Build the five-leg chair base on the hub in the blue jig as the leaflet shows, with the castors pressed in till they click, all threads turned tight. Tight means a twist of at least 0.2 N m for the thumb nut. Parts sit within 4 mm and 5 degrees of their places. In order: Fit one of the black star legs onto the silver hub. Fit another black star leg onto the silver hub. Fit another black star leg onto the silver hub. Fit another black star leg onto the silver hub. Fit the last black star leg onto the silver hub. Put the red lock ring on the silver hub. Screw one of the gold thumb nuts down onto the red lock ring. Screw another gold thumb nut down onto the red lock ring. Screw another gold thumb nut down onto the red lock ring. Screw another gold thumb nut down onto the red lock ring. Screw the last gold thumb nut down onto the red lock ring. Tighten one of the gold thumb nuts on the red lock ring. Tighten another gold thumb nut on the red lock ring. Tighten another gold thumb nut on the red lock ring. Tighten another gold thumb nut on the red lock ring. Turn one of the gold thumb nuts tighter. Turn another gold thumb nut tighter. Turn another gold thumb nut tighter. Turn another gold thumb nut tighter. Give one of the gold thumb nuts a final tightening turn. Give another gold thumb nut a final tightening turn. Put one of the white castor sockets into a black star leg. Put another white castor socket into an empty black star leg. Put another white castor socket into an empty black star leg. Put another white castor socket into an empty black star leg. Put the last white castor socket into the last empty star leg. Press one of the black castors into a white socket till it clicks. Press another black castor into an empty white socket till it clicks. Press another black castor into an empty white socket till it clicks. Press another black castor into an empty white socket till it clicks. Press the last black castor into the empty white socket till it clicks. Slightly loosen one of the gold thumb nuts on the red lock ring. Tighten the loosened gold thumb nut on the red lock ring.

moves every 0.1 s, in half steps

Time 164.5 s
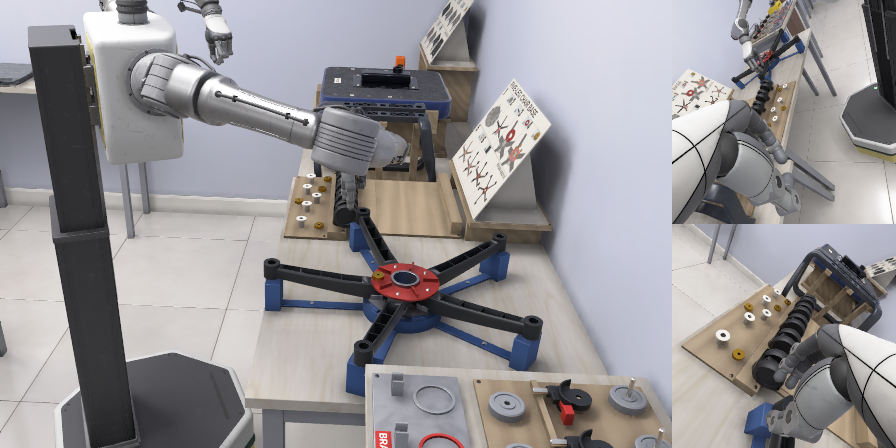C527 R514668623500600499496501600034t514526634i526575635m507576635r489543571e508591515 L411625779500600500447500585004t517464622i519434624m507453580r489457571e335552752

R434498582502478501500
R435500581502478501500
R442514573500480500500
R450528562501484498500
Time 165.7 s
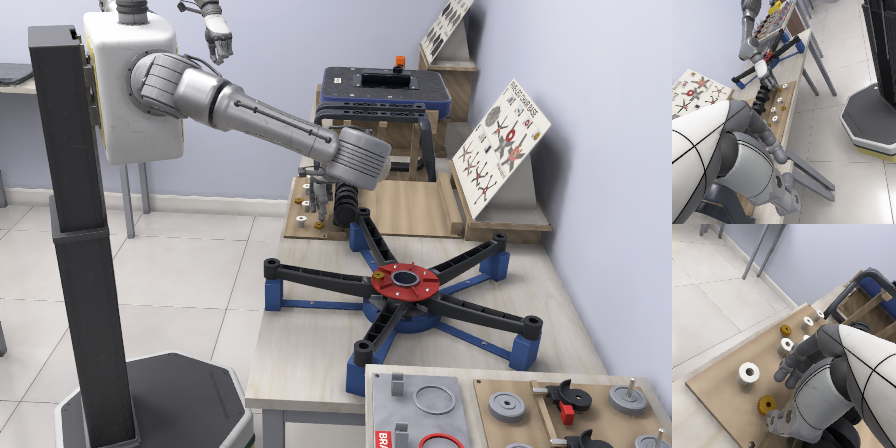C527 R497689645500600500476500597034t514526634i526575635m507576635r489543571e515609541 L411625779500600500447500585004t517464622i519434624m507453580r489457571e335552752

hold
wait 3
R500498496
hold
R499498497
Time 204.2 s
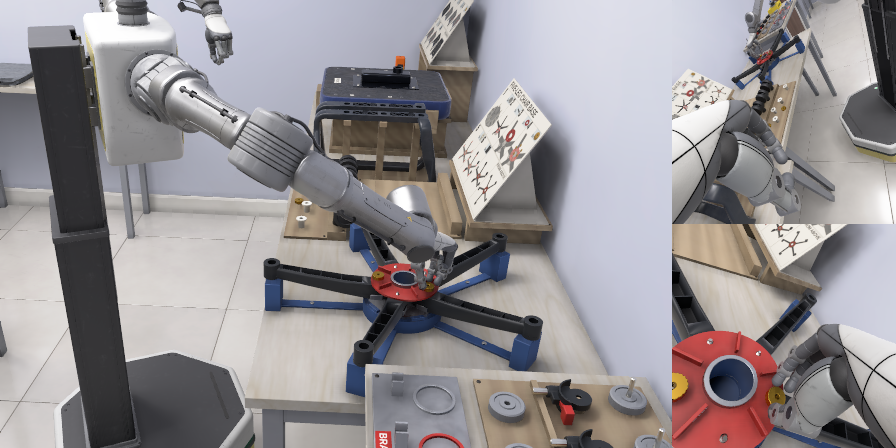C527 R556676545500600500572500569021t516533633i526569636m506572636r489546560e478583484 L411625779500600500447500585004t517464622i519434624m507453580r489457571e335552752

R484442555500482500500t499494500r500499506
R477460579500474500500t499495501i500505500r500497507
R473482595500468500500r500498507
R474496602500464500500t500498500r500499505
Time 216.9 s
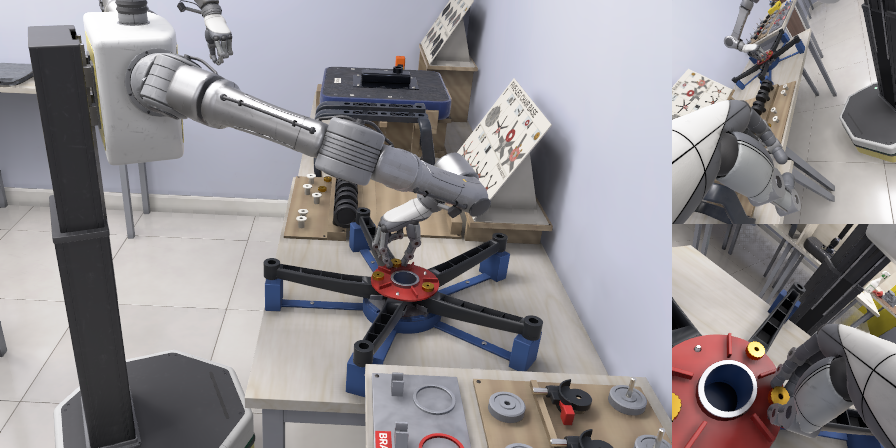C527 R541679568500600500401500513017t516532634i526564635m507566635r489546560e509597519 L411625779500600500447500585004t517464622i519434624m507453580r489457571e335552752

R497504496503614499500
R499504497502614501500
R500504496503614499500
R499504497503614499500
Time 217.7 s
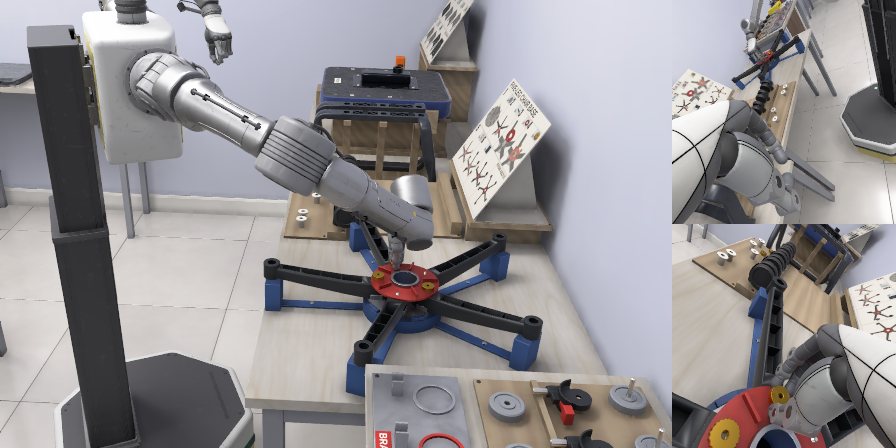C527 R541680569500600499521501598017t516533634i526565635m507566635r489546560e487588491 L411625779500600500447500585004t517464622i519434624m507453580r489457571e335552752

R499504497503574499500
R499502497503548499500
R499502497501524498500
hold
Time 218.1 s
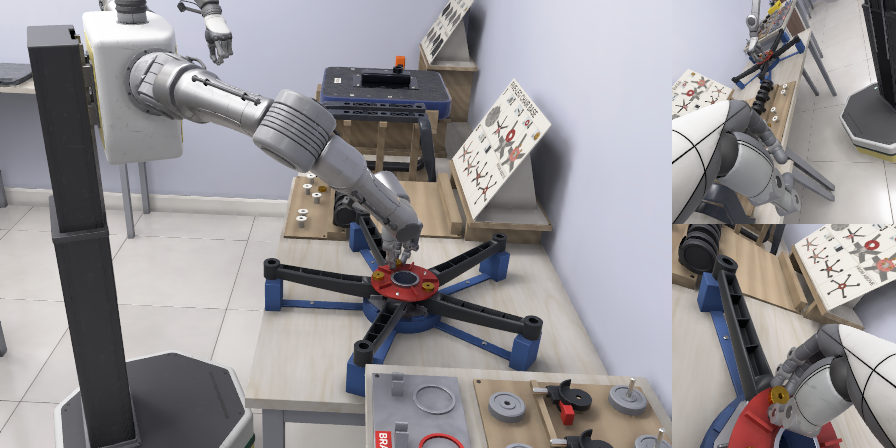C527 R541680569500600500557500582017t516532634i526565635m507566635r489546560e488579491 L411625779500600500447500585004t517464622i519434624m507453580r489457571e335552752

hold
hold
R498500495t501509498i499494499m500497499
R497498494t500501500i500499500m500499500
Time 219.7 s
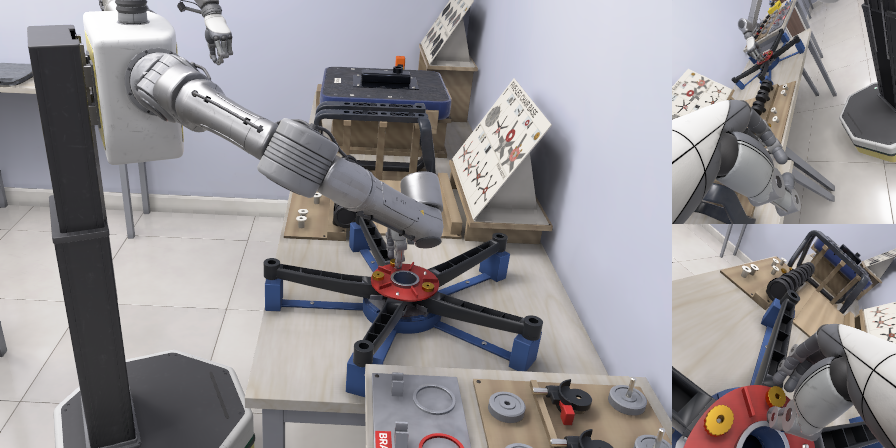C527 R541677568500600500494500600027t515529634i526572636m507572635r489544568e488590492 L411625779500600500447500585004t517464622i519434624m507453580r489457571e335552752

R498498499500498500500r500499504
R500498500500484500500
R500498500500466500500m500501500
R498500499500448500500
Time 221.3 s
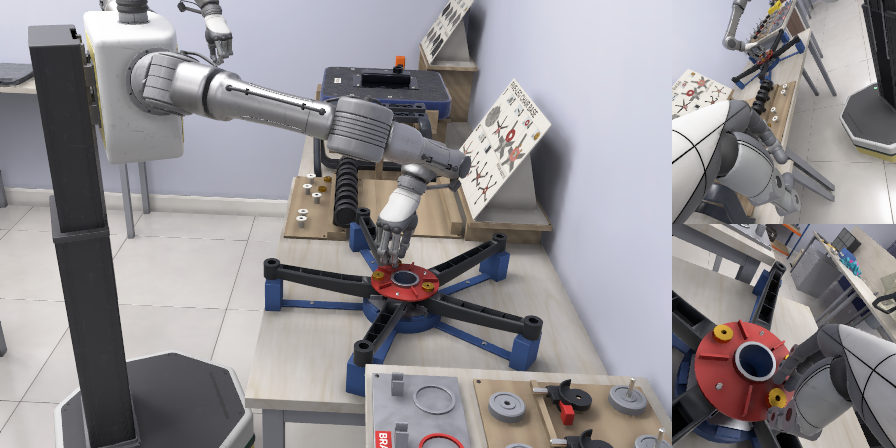C527 R542677568499600501450500414027t515529634i525572636m507573635r489544571e514590528 L411625779500600500447500585004t517464622i519434624m507453580r489457571e335552752

R498498499498386499500
R496498498498386499500e499458493
R496498498498386499500
R496498498498386499500
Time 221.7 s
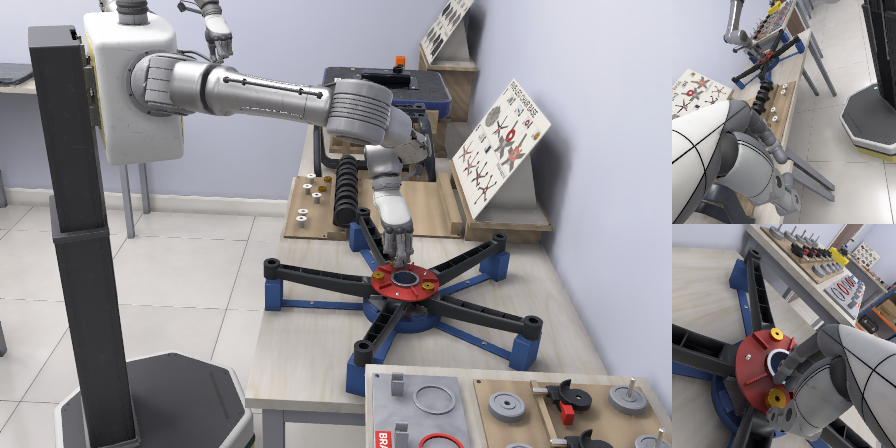C527 R541677568500600499532500405027t515529634i525572636m507573635r489544571e513582526 L411625779500600500447500585004t517464622i519434624m507453580r489457571e335552752

R496498498501386498500
R497498496501386498500
R497500496500386500500e460458437
R497500496502388501500
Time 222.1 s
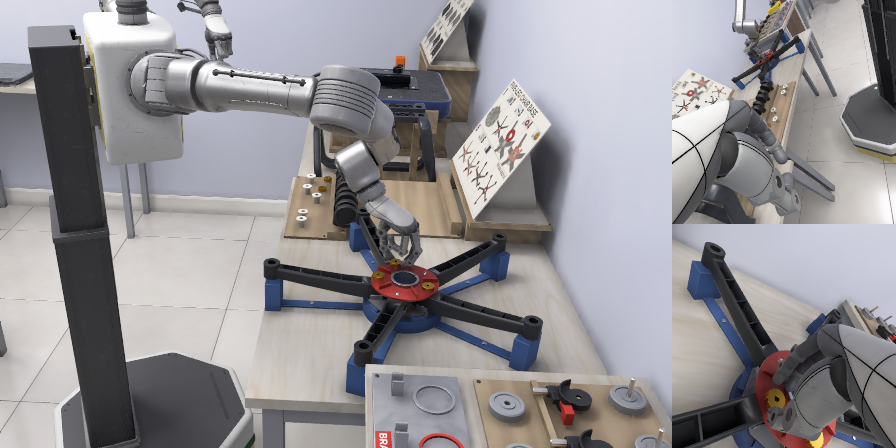C527 R541677568500600499592500461027t515529634i525572636m507573635r489544571e507573514 L411625779500600500447500585004t517464622i519434624m507453580r489457571e335552752

R497498496503388499500
R496498495503386499500
R496498495503388499500e455462457
R497502496504406500500
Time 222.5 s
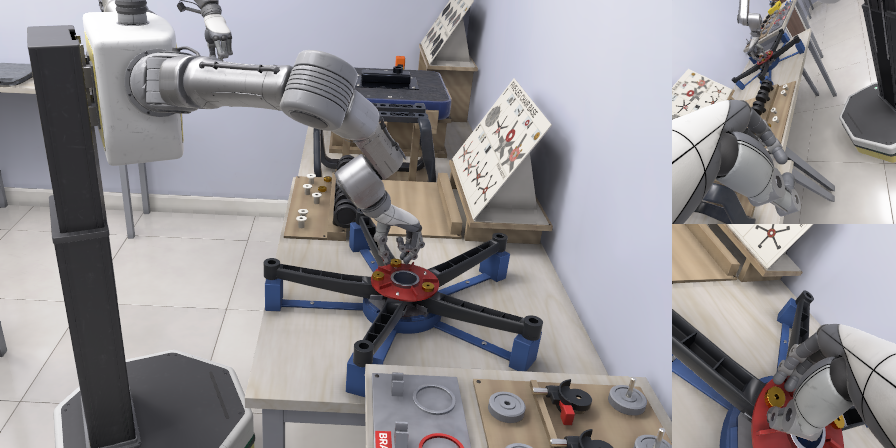C527 R541677568501600498591500541027t515529634i525572636m507573635r489544571e496566502 L411625779500600500447500585004t517464622i519434624m507453580r489457571e335552752

R499504497504428500500
R501508498504460500500
R501510498
R496508498502498501500
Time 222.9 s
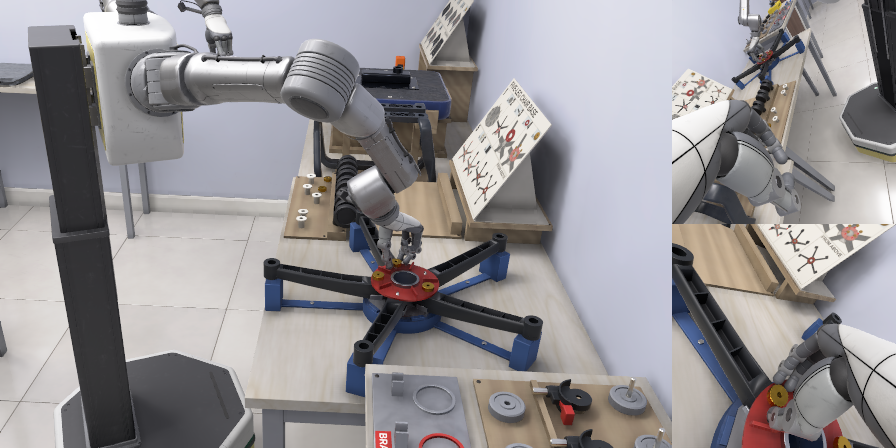C527 R541680568501600500578500562027t515529634i525572636m507573635r489544571e496562503 L411625779500600500447500585004t517464622i519434624m507453580r489457571e335552752

hold
hold
hold
R499500497500504500500t500500501i500497499m500498500
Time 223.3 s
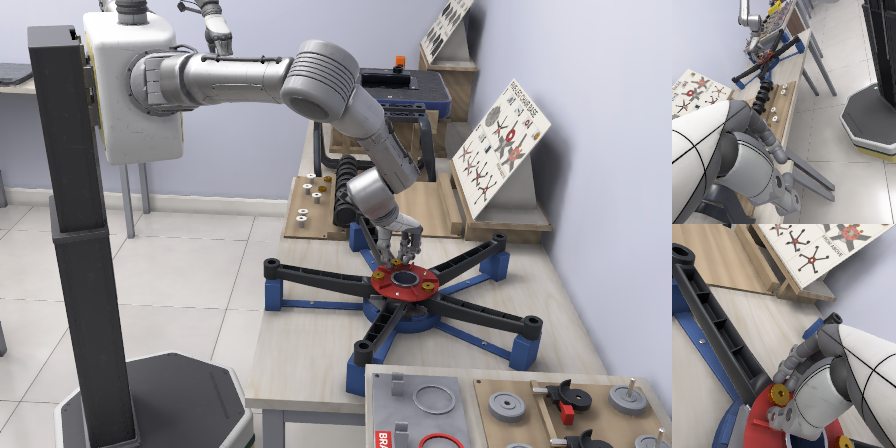C527 R541680568500600500578500562027t515529634i525572636m507573635r489544571e496562503 L411625779500600500447500585004t517464622i519434624m507453580r489457571e335552752

Rt501504500i500494499m500495500
R498498499500506500500i500494500
R500498500500510500500t501505500i500501500m500495500
R498500499500514500500m500495500
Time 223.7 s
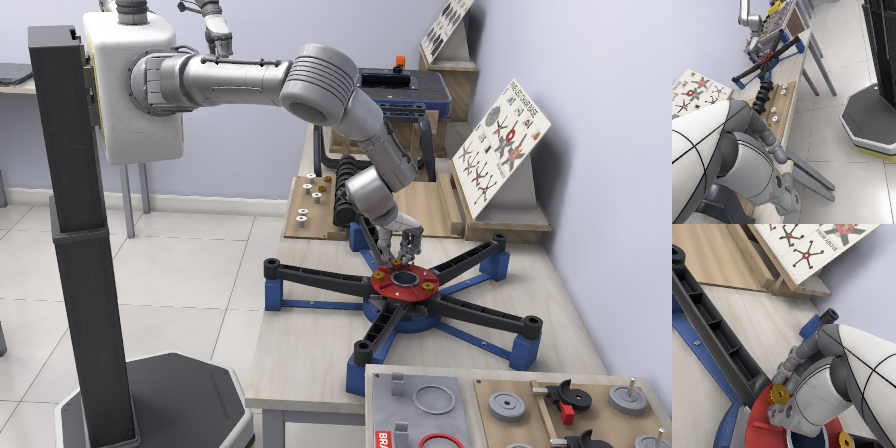C527 R541680568500600500582500557020t516532634i526569635m507567635r489544571e496564502 L411625779500600500447500585004t517464622i519434624m507453580r489457571e335552752

R498500499500518500500t500499500m500495500
R498498499500534500500t500503499i500497500m500498499
R498500499501552498500t501509497i499494499m499496497r500500499
R497500501501578498500t501515496i499492499m499494497r500500497
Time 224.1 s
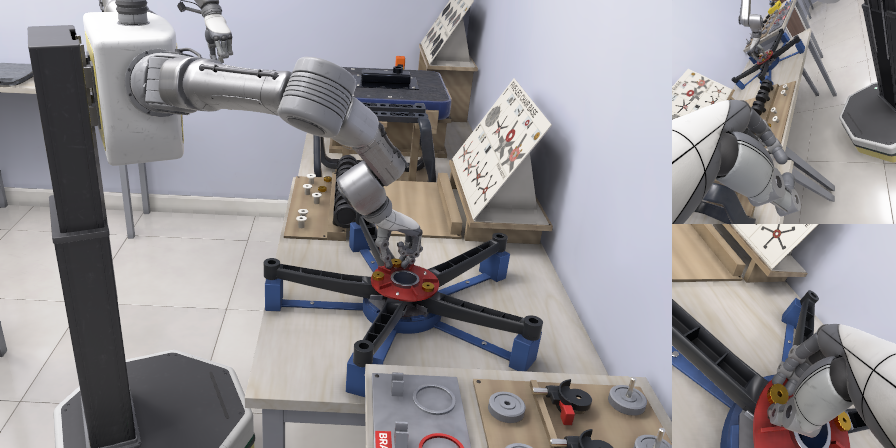C527 R541680568500600500596500529018t516533634i525568635m507566635r489544570e495568500 L411625779500600500447500585004t517464622i519434624m507453580r489457571e335552752

R497498501500602500500t501515496i499493498m499493497e541536541
R499498502498612499500t501514496m500494498r500500497
R500498504498614499500t501514496i499493498r500500497
R501500503498614499500t501514496r500500497
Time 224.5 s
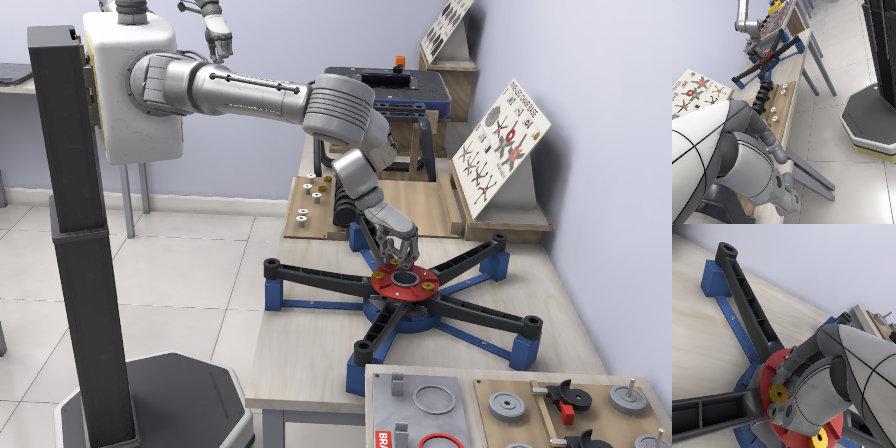C527 R541680568500600501587500450017t516533634i526567635m507565635r489544566e504576510 L411625779500600500447500585004t517464622i519434624m507453580r489457571e335552752

R501498503497614501500t501514496r500500497e551544578
R502498501497614501500t501515496r500501497
R504500502498612499500t501515495r500501497
R504500500498614499500t501515496r500501497
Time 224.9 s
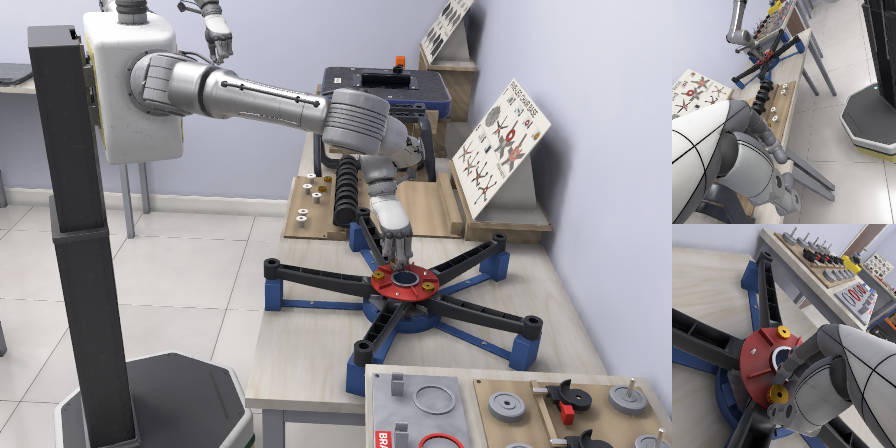C527 R541680568500600500520500402017t516533634i525567635m507565635r489545562e512585523 L411625779500600500447500585004t517464622i519434624m507453580r489457571e335552752

R503500499499614502500t501515496r500501498
R504498497500614500500t501514496
R504500497500614500500t501515496r500502499
R505500496500612500500t501515496e499532506
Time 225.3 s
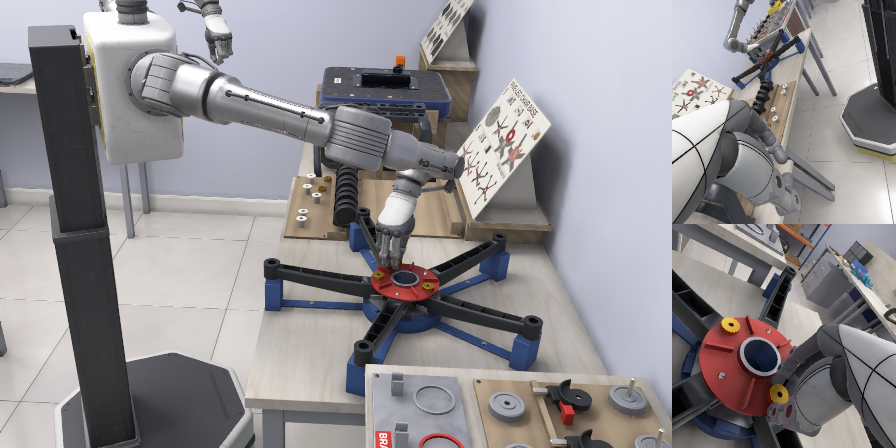C527 R541680569500600499441499420017t516533634i525567635m507565635r489546561e514594528 L411625779500600500447500585004t517464622i519434624m507453580r489457571e335552752

R503500495500614500500t501515496
R503500495501614498500t501515496
R502500492501614498500t501515496
R500500491503614499500t500514496
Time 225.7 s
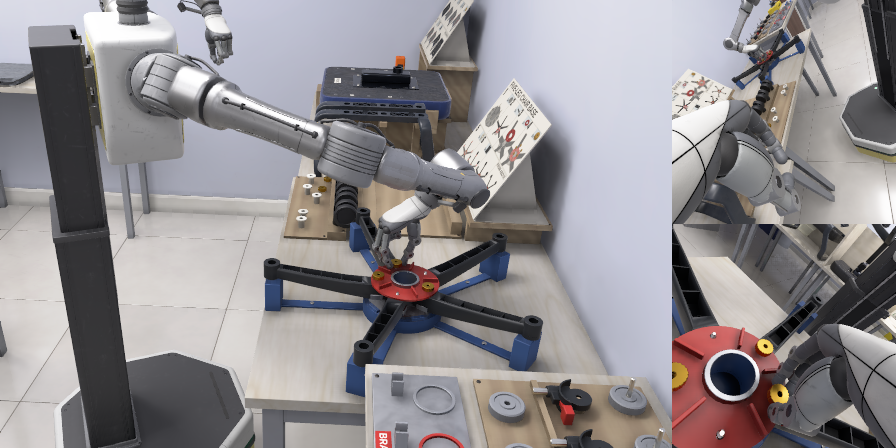C527 R541680569500600499400500491017t516533634i525568635m507566635r489547560e511600523 L411625779500600500447500585004t517464622i519434624m507453580r489457571e335552752

R500500491503614499500t500514496
R499500490502614501500t500514496
R498500492502614501500t500514496
R498500492501614498500t500514496m500495498
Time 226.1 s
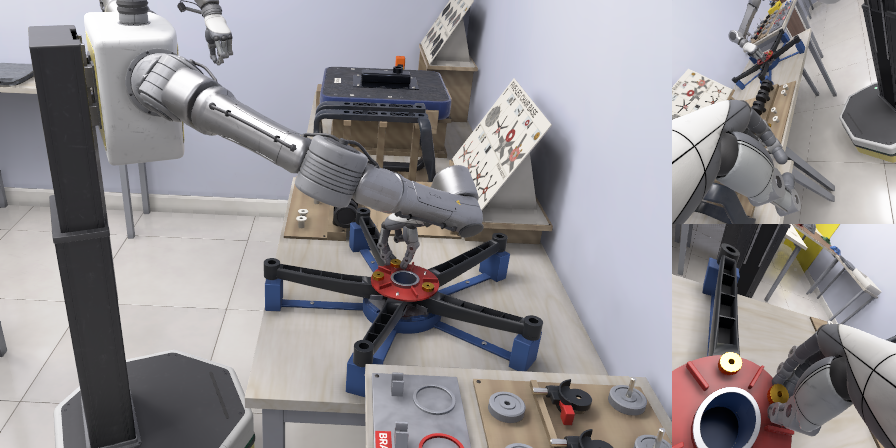C527 R542680569499600499427500568017t516533634i525568635m507566635r489547560e502602509 L411625779500600500447500585004t517464622i519434624m507453580r489457571e335552752

R496500491501616498500t500514496
R495500493503616499500t500514496e435468423
R495500493503614499500t500514496
R494500494502610496500t500514496
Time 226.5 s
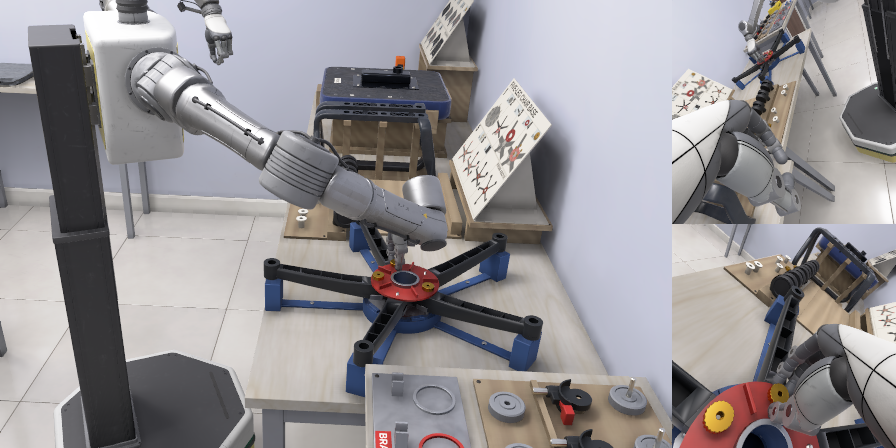C527 R542680568499600499502501600017t516534634i526568635m507566635r489547560e489595493 L411625779500600500447500585004t517464622i519434624m507453580r489457571e335552752

R493500496502604496500t500513496
R495500497503584499500t500513496
R494500499503562499500t500513496
R496500500503534499500t499512496
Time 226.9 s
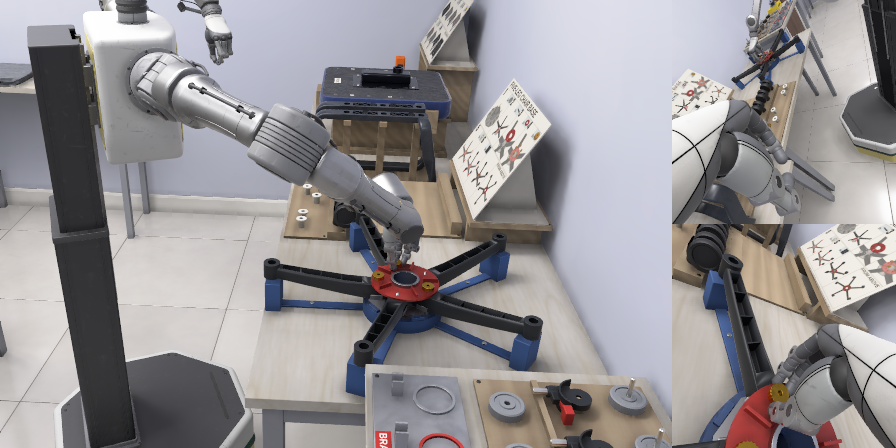C527 R542680568500600500552500585017t516535634i526569636m507567635r489547560e485584489 L411625779500600500447500585004t517464622i519434624m507453580r489457571e335552752

R496498500503512499500t499512496m500493497
Rt499513496
Rt499513496
Rt499511497i499493498m500495498
Rt500504499i500497499m500498499
R496496500t500499500i500501500m499500500
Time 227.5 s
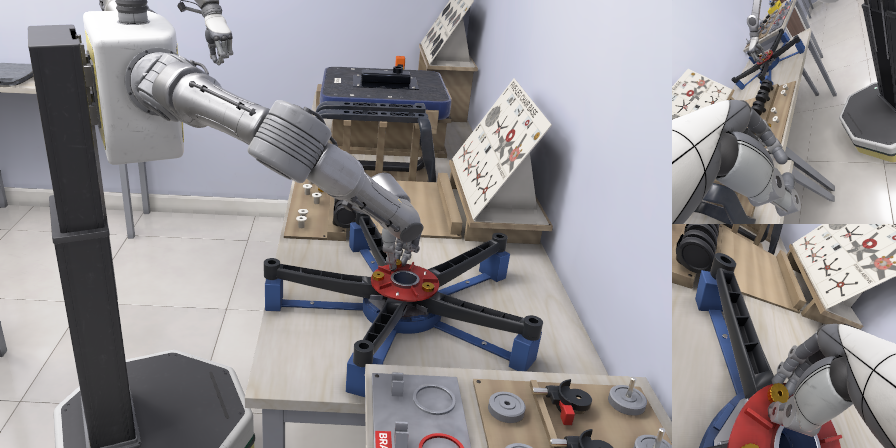C527 R542680568500600501557499582017t516534634i526569636m507567635r489547560e485582489 L411625779500600500447500585004t517464622i519434624m507453580r489457571e335552752

R496494500m500501500
R496492500500498500500t500499500i500501500
R498490499498478499500i500501500m501501500
R498486499498452499500t500498500i500502500m500501500
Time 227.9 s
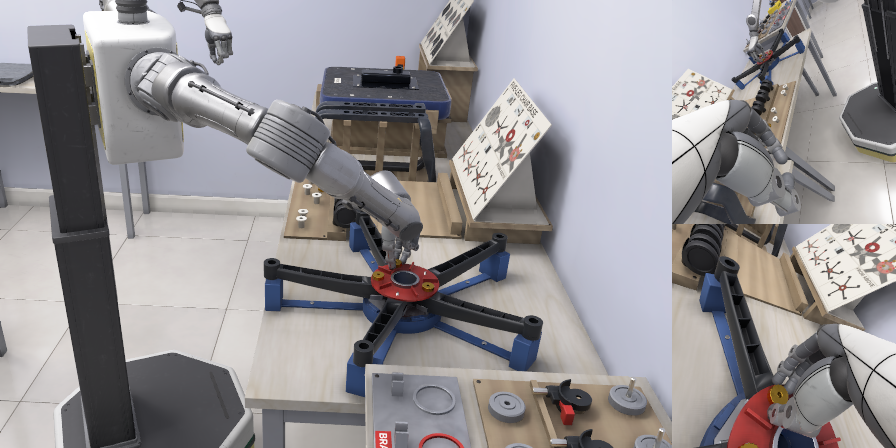C527 R541679568500600500551500586021t516532634i526571636m507569636r489547560e485583489 L411625779500600500447500585004t517464622i519434624m507453580r489457571e335552752

R499490497500422500500t500497500i500503500m500502499
R501496498502400501500t500498500i500502500m500502499
R503500499502390501500
R502500501500386500500i500499500r500498503
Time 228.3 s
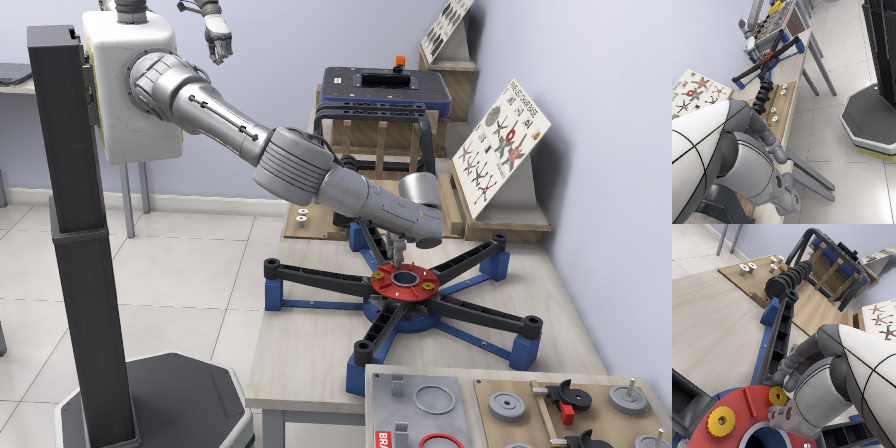C527 R541678568500600501485499599026t515530634i526573636m507571635r489547560e488595493 L411625779500600500447500585004t517464622i519434624m507453580r489457571e335552752

R502498501499386502500t500499500m500501500r500497507
R501498503497386501500r500497507
R499498502497386501500r500499506
R500498500496386500500r500499504
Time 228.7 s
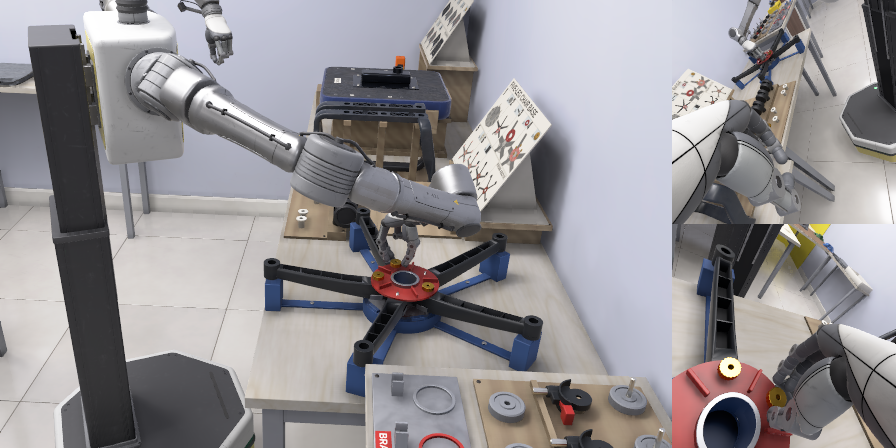C527 R541678568500600502416499554026t515529634i526572636m507572635r489544568e501601508 L411625779500600500447500585004t517464622i519434624m507453580r489457571e335552752

R500498500496388500500r500500503
R499498502496386500500r500500502
R500498500496386500500
R500498500495386497500r500500501
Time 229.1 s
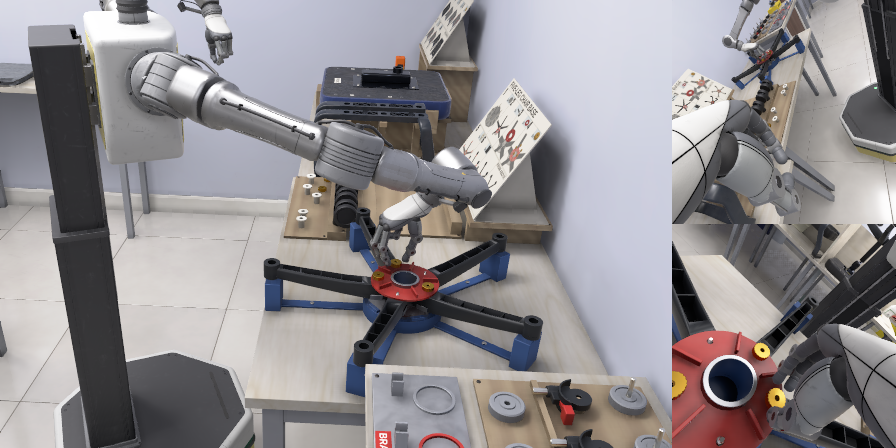C527 R541678568499600502404499474027t515529634i526572636m507572635r489544571e510599522 L411625779500600500447500585004t517464622i519434624m507453580r489457571e335552752

R500498500495386497500
R501498498496386498500
R501496498496388498500
R499498497497386496500
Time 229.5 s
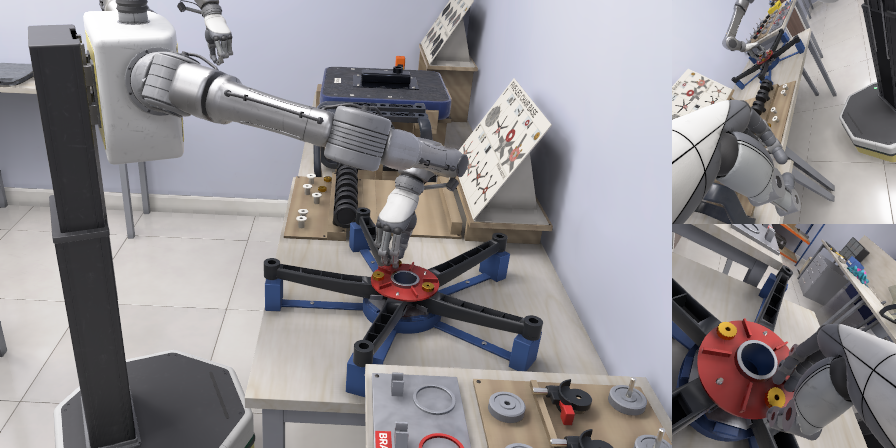C527 R541678569499600501456500410027t515529634i526572636m507572635r489544571e513593527 L411625779500600500447500585004t517464622i519434624m507453580r489457571e335552752

R499498497499386497500
R501498498498386499500
R501496498498386499500
R499498497501388498500
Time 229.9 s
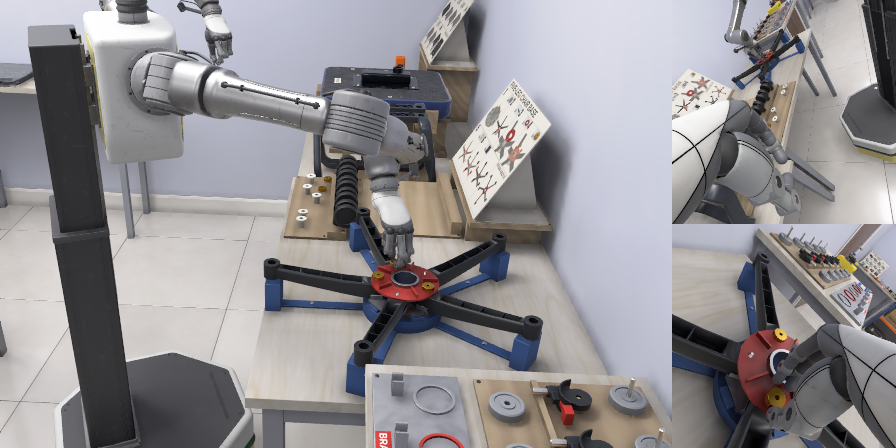C527 R541678568499600499538500408027t515529634i526572636m507572635r489544571e511585522 L411625779500600500447500585004t517464622i519434624m507453580r489457571e335552752

R499498497501388498500
R497498496501388498500
R497498496503386499500
R499498497503386499500
